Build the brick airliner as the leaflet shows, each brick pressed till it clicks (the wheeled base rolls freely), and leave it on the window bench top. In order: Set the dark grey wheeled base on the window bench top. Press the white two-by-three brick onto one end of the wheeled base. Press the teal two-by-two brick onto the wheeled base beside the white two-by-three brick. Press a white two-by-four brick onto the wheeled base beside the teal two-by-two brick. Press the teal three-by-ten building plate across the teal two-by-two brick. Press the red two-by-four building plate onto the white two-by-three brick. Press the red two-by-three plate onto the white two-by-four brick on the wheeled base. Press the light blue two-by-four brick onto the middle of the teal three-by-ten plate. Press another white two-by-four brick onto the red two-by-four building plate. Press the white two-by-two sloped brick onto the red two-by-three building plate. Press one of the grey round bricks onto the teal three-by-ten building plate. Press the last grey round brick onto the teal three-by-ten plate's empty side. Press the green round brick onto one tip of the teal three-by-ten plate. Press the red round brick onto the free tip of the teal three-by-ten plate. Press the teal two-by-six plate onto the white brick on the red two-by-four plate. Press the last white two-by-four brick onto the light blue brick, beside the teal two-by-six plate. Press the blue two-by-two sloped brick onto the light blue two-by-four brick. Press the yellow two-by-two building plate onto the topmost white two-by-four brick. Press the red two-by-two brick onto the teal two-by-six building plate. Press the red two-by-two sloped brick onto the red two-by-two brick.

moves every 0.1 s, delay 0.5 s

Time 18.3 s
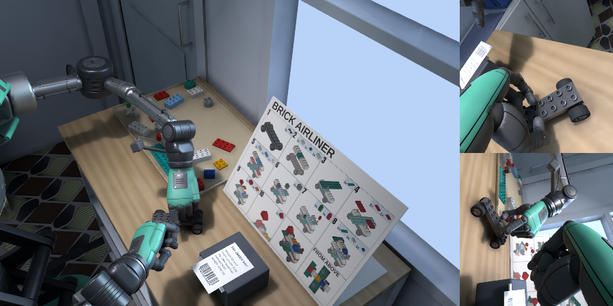C544 R471687378559571539481465592000t521544580i517548625m506544575r490540566l478539560e388682284 L468711418501600501489499599012t518472606i518435607m506455563r490457556l478459551e406662498

L500500565500472500500t500500499r500501504l500500502
L500500565500472500500
L500500565501472501500r500500502
L501499565501471501500r500500502l500500502
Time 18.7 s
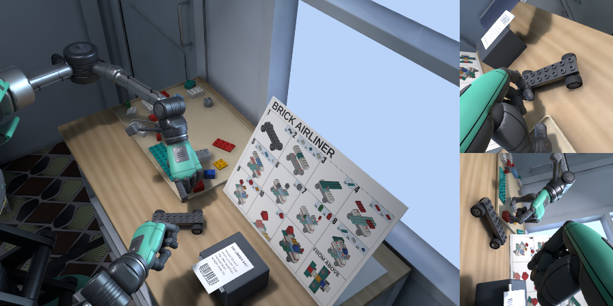C544 R470687378559571539481465592000t521544580i517548625m506544575r490540566l478539560e388682284 L468709438500600501460499592022t517479607i517428607m506457570r490459560l479460555e397660509

L501499565501471500500
L501500565500472500500
L500500565500472500500
L501500565501472500500
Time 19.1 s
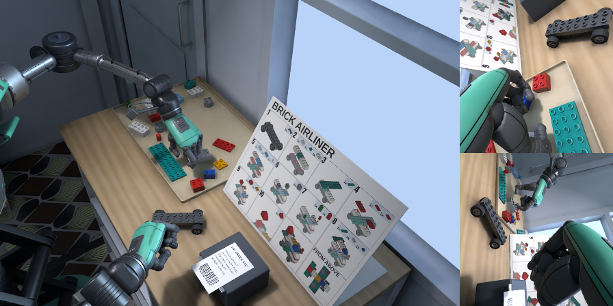C544 R470687378559571539481465592000t521544580i517548625m506544575r490540566l478539560e388682284 L468709469500600500423500564023t517480606i517427608m506457574r490460564l478460558e376657522

L501499565501472500500
L501499566501471500500
L500500566501471500500
L501500565501472500500
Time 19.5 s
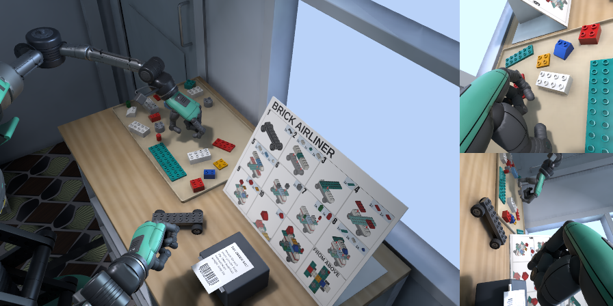C544 R470687378559571539481465592000t521544580i517548625m506544575r490540566l478539560e388682284 L468709496500600500404500528023t517480606i517427608m506457574r490460566l478460559e364657526

L501499564501472500500
L501500560501474500500e508497499
L501501553501476500500
L501504540501482499500
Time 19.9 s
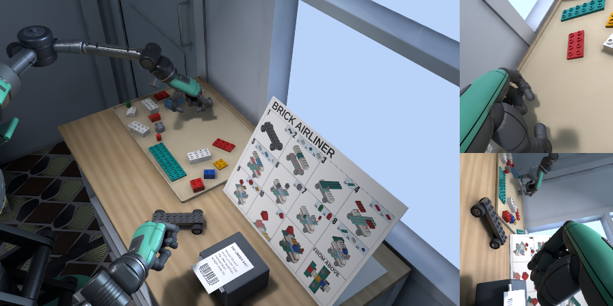C544 R470687378559571539481465592000t521544580i517548625m506544575r490540566l478539560e388682284 L469709521500600500400500491023t517480606i517427608m506457574r490460566l478460559e360656526

L501509526501488500500
L501506513
L501502503501498500500
hold
